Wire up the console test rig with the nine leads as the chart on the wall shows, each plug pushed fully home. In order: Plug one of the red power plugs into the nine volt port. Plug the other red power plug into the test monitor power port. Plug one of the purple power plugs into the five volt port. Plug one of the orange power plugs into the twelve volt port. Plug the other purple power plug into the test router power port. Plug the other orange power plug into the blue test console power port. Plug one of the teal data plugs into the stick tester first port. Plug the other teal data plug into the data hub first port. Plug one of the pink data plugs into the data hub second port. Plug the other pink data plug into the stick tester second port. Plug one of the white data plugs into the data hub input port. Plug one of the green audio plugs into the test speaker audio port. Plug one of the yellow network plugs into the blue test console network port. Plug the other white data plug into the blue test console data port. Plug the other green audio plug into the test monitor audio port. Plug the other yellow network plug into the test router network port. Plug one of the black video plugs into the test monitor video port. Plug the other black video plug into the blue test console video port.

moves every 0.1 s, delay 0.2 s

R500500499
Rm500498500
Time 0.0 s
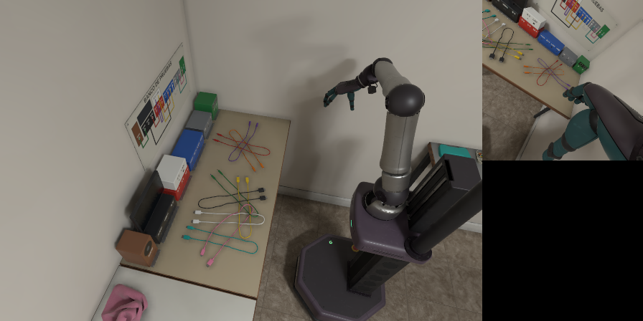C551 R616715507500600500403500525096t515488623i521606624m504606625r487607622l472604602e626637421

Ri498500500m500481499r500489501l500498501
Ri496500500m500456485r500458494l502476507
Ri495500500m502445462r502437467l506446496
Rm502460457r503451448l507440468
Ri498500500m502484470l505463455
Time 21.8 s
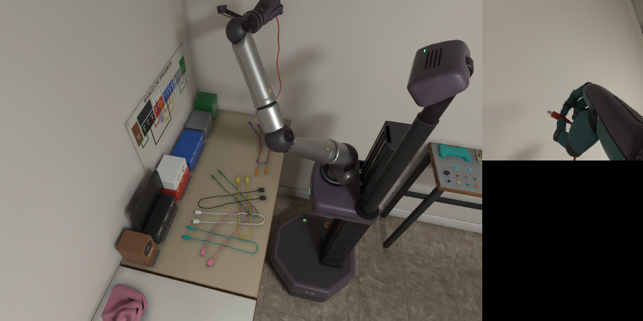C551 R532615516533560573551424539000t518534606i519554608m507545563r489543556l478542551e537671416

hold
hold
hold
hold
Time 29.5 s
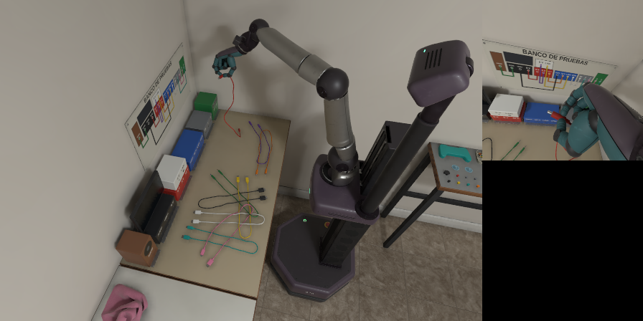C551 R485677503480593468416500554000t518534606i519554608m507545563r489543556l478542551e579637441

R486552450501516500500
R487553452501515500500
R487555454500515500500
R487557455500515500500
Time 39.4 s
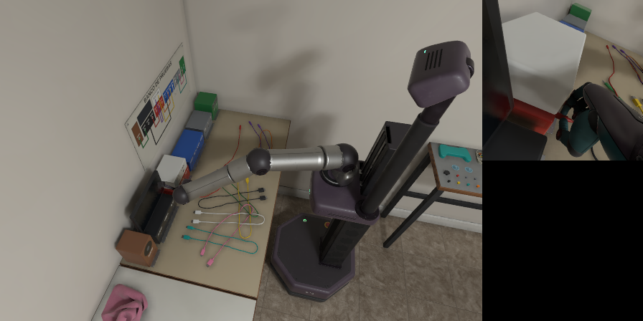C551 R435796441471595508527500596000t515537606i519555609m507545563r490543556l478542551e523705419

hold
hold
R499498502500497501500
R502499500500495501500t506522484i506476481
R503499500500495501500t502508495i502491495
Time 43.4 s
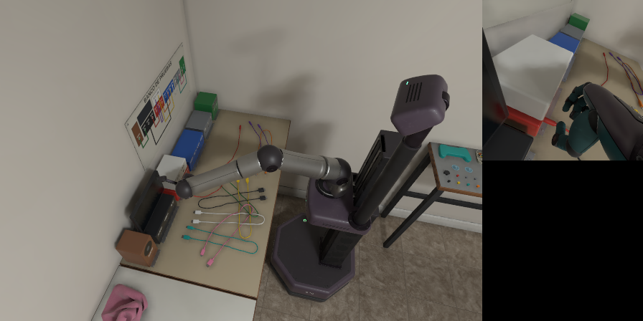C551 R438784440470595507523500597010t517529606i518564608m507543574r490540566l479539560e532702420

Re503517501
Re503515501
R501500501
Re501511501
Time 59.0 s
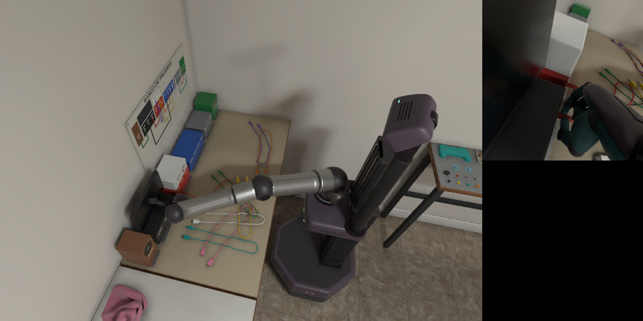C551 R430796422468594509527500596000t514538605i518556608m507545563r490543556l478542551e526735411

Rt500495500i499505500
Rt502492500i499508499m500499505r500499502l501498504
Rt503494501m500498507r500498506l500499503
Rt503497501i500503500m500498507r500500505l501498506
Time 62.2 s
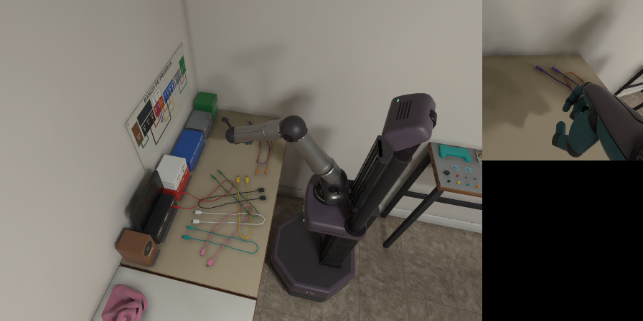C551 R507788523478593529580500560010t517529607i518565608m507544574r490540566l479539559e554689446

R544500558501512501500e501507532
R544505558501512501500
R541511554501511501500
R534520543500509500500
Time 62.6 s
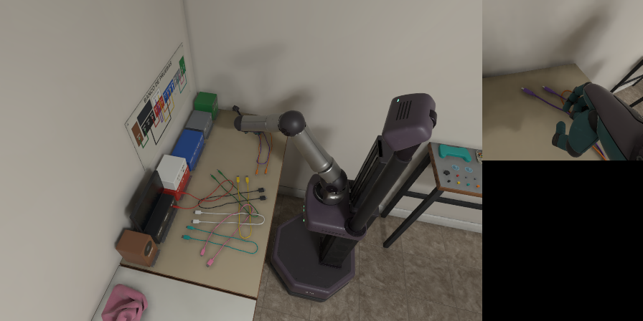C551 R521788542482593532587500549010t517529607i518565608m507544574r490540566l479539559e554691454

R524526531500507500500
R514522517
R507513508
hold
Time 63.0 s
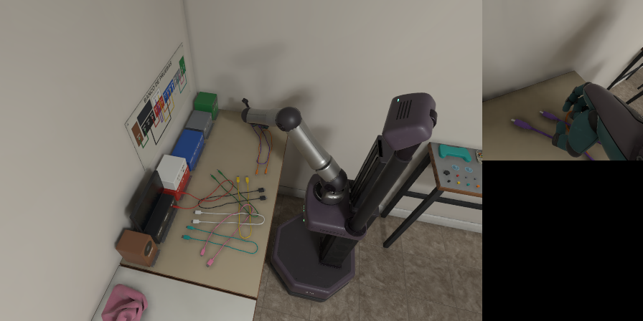C551 R532793558485593534592500539010t517530607i518565608m507544574r490540566l479539559e552696464

hold
hold
R499508505501500499500
R498516510
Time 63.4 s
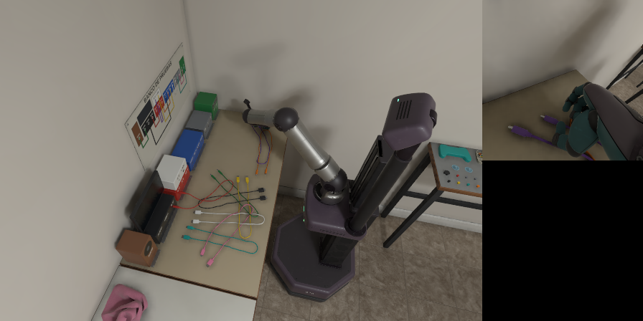C551 R534796560486593534593500537010t517529607i518565608m507544574r490540566l479539559e551698466

R497522511501500499500
R498521508501500499500
R499514504
hold
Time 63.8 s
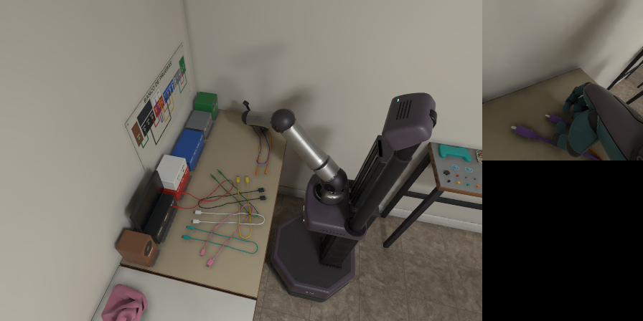C551 R533800562487593535593499537010t517530607i518565608m507544574r490540566l479539559e548701469

hold
hold
hold
hold
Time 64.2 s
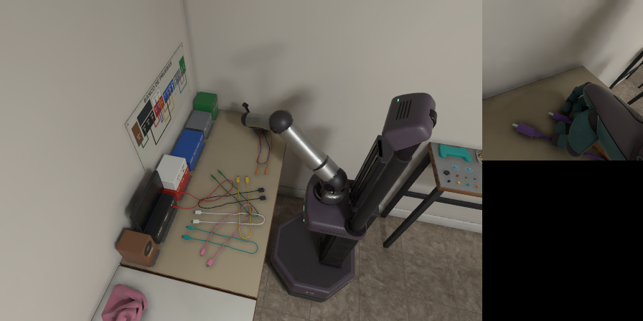C551 R533804563488593536593498537010t517530607i518565608m507544574r490540566l479539559e547704470

Rt500505500i500495500
hold
Ri501495500
Ri501495500
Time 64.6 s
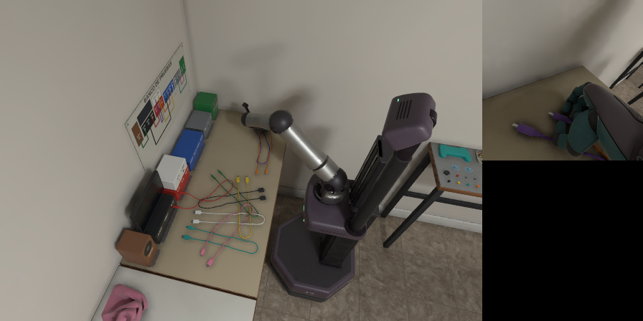C551 R533804563487593536593498537006t517532607i518562608m507544574r490540566l479539559e546704470

Ri500495500
Rt500498500i500495500
Rt500500499i500498499
R501500499t501505497i501496497m500500498r500500498l500500498
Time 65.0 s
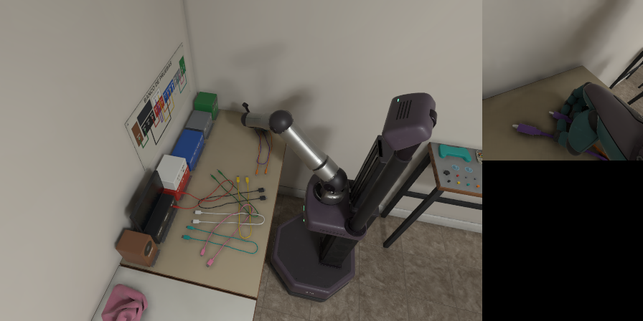C551 R533804563487593536593498537001t517534607i518557608m507544574r490540566l479539559e547704470

Rm500500497r500500497
R501501499t501504499m500500497r500500497l500500497
Rm500500497r500500497
Rm500500497r500500497l501501498
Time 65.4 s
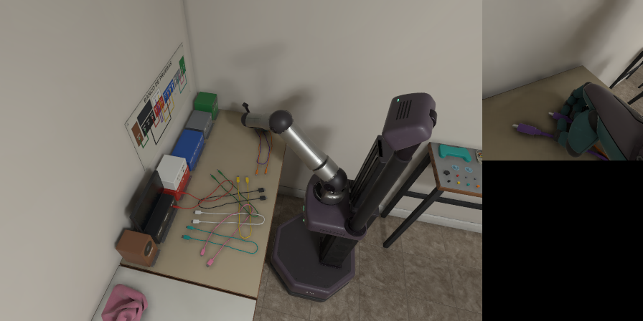C551 R533804563487593536593498537000t518534606i519555607m507544572r490540563l479539558e546704470

Rt500504498i500496498m500500497r500500497l501501498
Rm500500497r500500497l500501498
R501501500i501496498m500500497r500501497l500500498
Rt500504498m500500497l500500498
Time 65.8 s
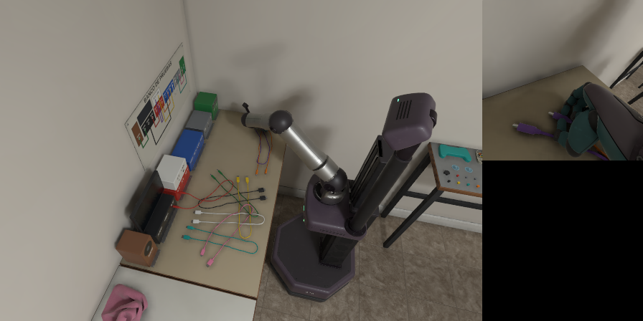C551 R533804563487593536593498537000t518535606i519555607m507544569r490540560l479540555e546704470

R501500500i501495498m500500497r500501498l500501498
Rt501505498m500501498
Rt501506497i501494497m500501498r500501499l500501499
Rt500507497i501493496l500501499
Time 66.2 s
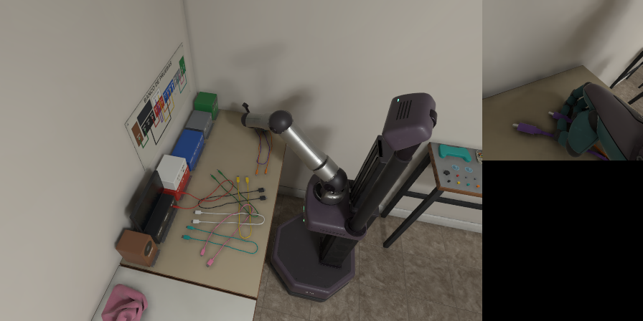C551 R533804563487593536593498537000t518535606i519555607m507544564r490541557l478541552e546704470

Rt500508497i501492496r500501499
Rt501508497r499501499
hold
hold
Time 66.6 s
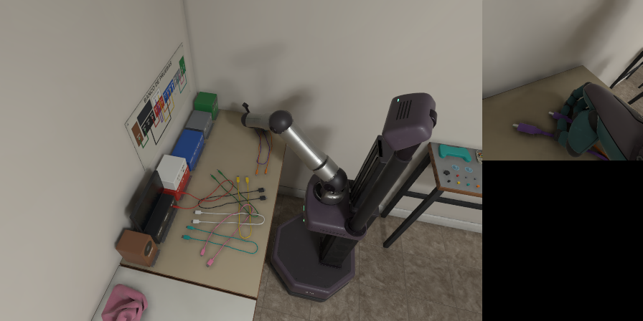C551 R533804563487593536593498537000t517535606i519555608m507545563r490542556l478542551e546704470

hold
hold
hold
hold
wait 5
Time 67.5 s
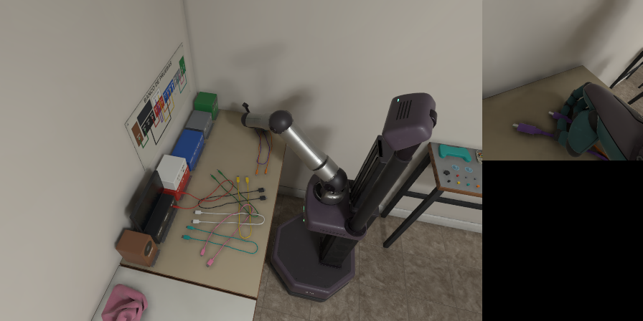C551 R533804563487593536593498537000t518535606i519555608m507545563r489543556l478542551e546704470

hold
hold
hold
hold
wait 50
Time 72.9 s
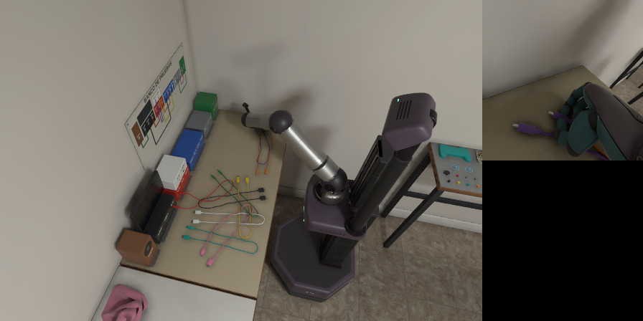C551 R533804563487593536593498537000t518535606i519555608m507545563r489543556l478542551e546704470

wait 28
R501498499
R500490498
R498480495
R491468487500497501500
R484461476499493501500
R474462462499489502500
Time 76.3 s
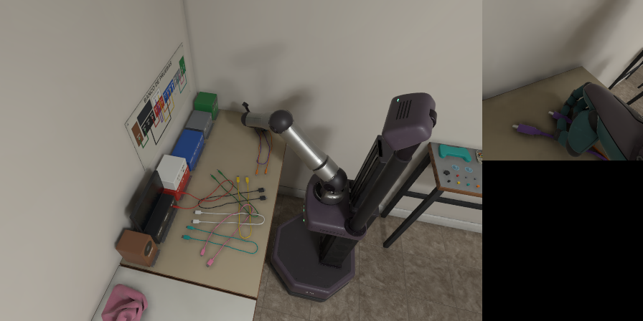C551 R533803563488593536593498537000t518535606i519555608m507545563r489543556l478542551e547703469

R467469451499487502500
R462480444499486502500e513476465
R460488441499486502500e511481468
R459494439498486502500
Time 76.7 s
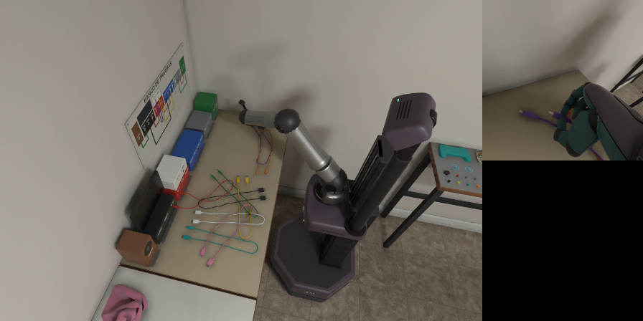C551 R525791553482593533589500546000t518535606i519555608m507545563r489543556l478542551e552694460

R459497438498486502500
R459499438498485502500
R459499438498485502500
R459500438498485502500
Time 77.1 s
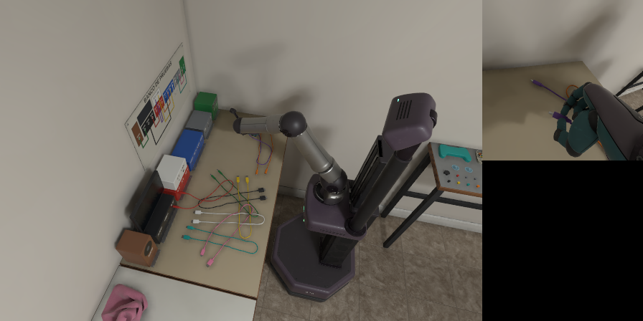C551 R512788533476593529580503559000t518535606i519555608m507545563r489543556l478542551e555689449

R459500439498486502500
R460499439498486502500e502498482
R459499439498486502500e501499484
R459499439497485502500
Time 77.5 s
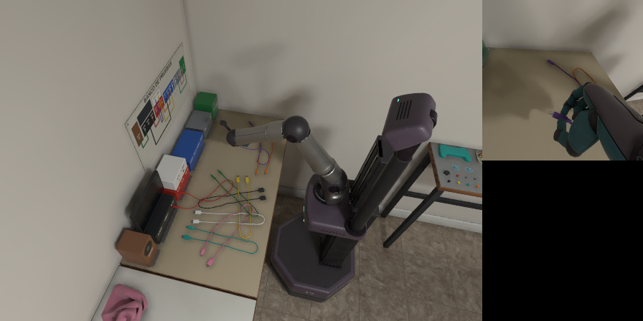C551 R498788513470593523569505572000t518535606i519555608m507545563r489543556l478542551e556687441

R459500439497485502500
R459500438497485502500
R459500438498485502500
R459500438498486501500
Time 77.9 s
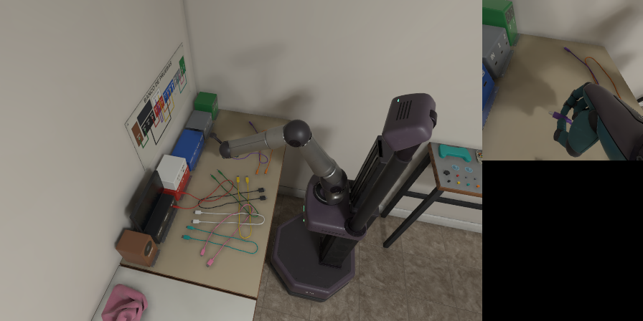C551 R485788493465592515557509582000t518535606i519555608m507545563r489543556l478542551e556687436

R458500439497486501500
R458503440497486501500
R457506443497485501500e483515490
R456514450497485501500e477521492
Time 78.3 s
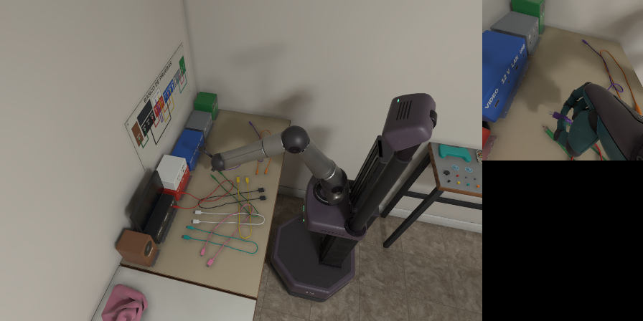C551 R471788472462592507543511590000t518535606i519555608m507545563r489543556l478542551e554689430

R454520460497486502500e473526496
R456521476498490501500e471528499
R461516490499493501500
R474508500
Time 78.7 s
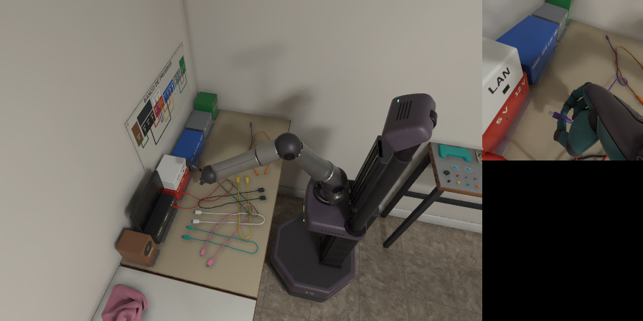C551 R457791455461592498528514595000t518535606i519555608m507545563r489543556l478542551e547695427

hold
hold
hold
hold
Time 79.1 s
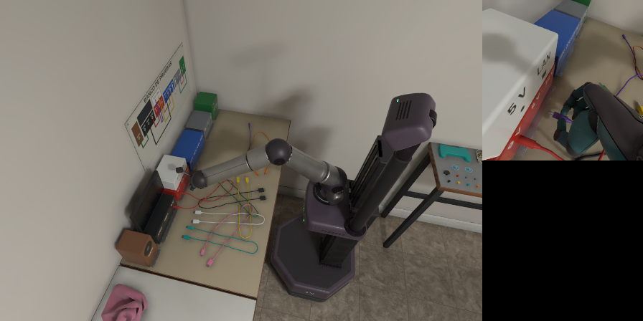C551 R446796452461592495522515596000t518535606i519555608m507545563r489543556l478542551e540702427

hold
hold
R501498502
hold
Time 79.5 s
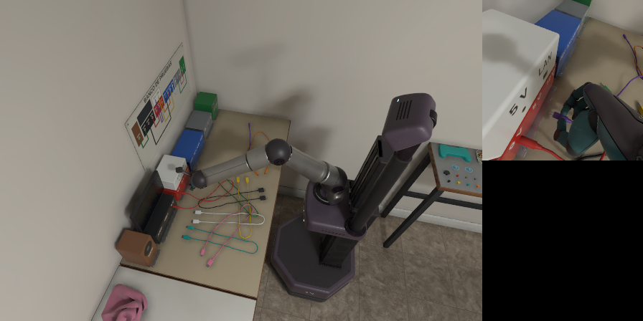C551 R446796452461592495522515596000t518535606i519555608m507545563r489543556l478542551e540702427

hold
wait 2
R497499502
R492499504499500499500
R488500505499500498500
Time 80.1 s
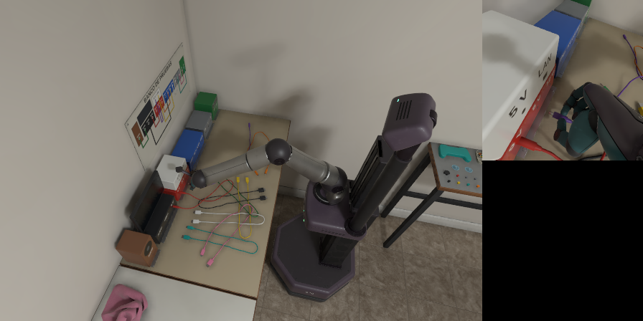C551 R446796452461592495522515596000t518535606i519555608m507545563r489543556l478542551e540702428

R487500505
R489500504
R492499503
R495499502
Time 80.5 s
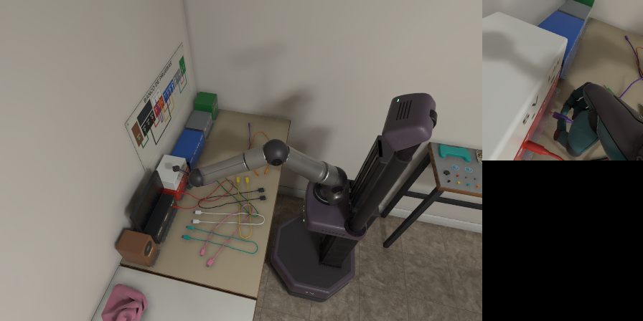C551 R443796453462592494522516596000t518535606i519555608m507545563r489543556l478542551e538704429

R497499502
hold
R499499501
hold
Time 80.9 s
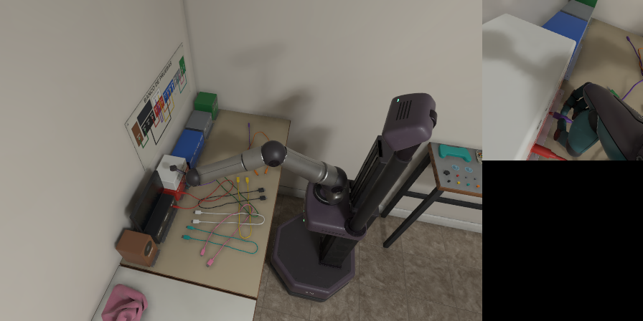C551 R440796454462592494522516596000t518535606i519555608m507545563r489543556l478542551e536706429

hold
Rt502511494i502489493m500500501r500500501
R500499501t503520487i504481486m500500502l501499501
R499499501t505529478i506474476
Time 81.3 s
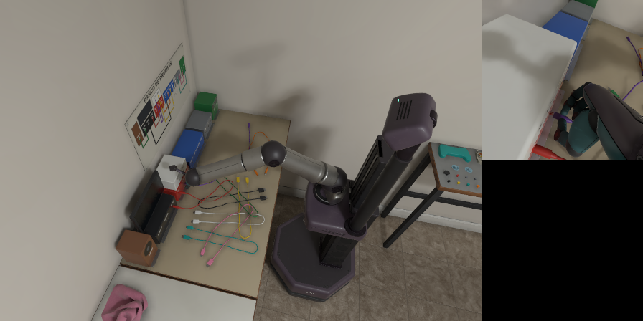C551 R440796454462592494523516596000t517535606i519555608m507545563r489543556l478542551e536707429

Rt505530477i504473475m499500500
R499499501500501500500i506472475m500500499l500500499
R498499502i507472475r500501499
R497499503i507472474m500500499
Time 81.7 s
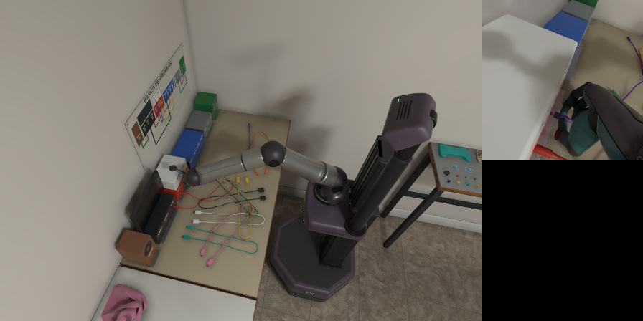C551 R440796454462592494522516596000t517536606i519555608m506545564r490543557l478541552e536707429

R496498503500501500500
R496498503500502500500
R495498503
R494498503
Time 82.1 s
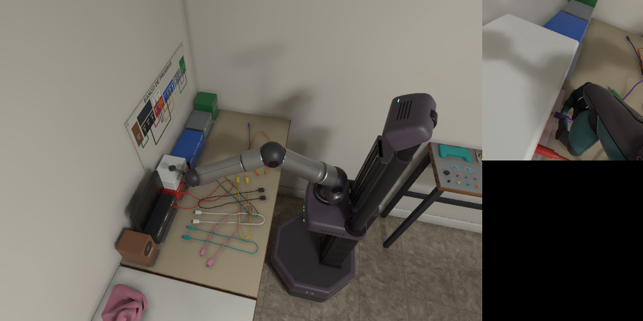C551 R439796454463593494523516596000t516537606i519556609m506545563r490543556l478541551e535708429

R494498504500502501500
R493498504
R493498504500502501500
R492498504
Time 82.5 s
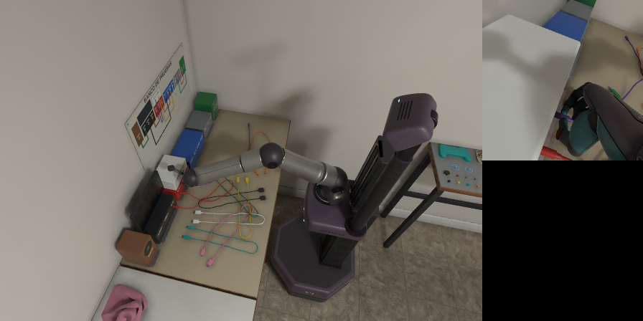C551 R439796454463593495525515596000t515537606i518556609m506545563r490543556l478541551e534709429

R492498504
hold
hold
hold
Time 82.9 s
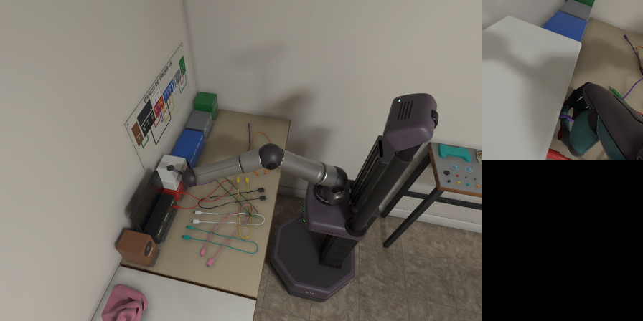C551 R438796454462593496527515595000t513538605i519556609m506545563r490543556l478541551e533711429

R499498502500497500500
R502499501500495500500t507522484i505477482
R503499501500495500500t503508495i502491495
Rt500499500i500501500
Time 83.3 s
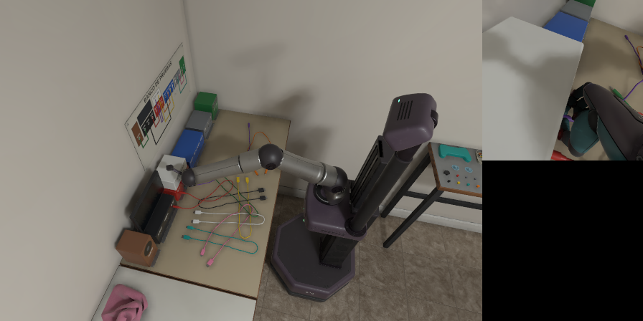C551 R437796454463593495526515595000t513538605i519556608m506545563r490543556l478541551e533711429

Rt499497500i499503500
R501500500t499496500i499505500
Rt502494501i499507499m500499505r500498503l500500503
Rt504494501i499505500m500498507r500499503l500499503
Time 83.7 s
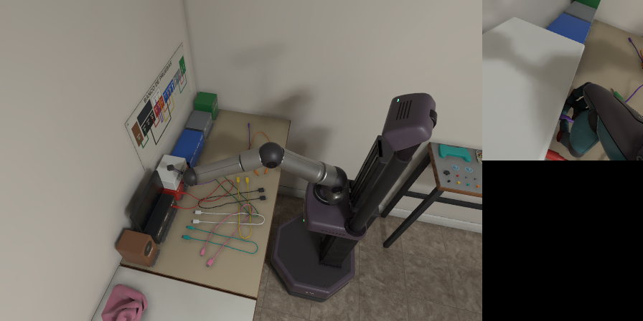C551 R437796455463593494522515596001t513535606i518558608m506545563r490543556l478541551e534709430

Rt504498501i500502500m500499507r500498506l501498506
R503497500t502501500m500500506r500499503l501499504
R511490501500498500500r500500502
R521482503500496500500m500500503r500500502l500500502
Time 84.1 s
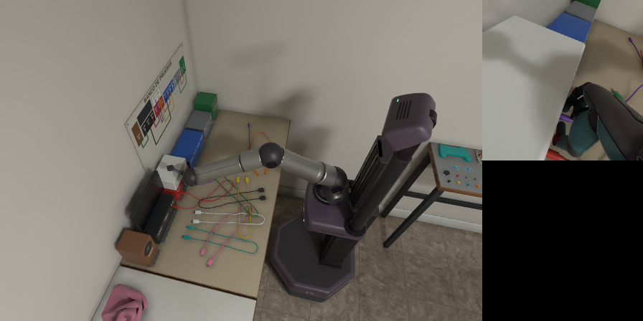C551 R437796454463593494522515596009t517530607i518564608m506543570r490541561l478540556e534709430

R528480506500489501500
R532484509501483501500t500498500i499501500r500500502
R533491511501477500500r500500502l501500501
R533494511502475500500
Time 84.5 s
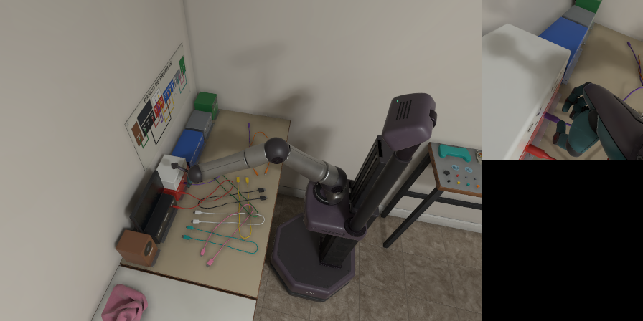C551 R443791455463592492516515598007t517531606i518563608m506543574r490541564l478539558e539703430

R533496512502474500500
R533497512502474501500r500499501e532474519
R533498512501474501500
R533498512501475501500
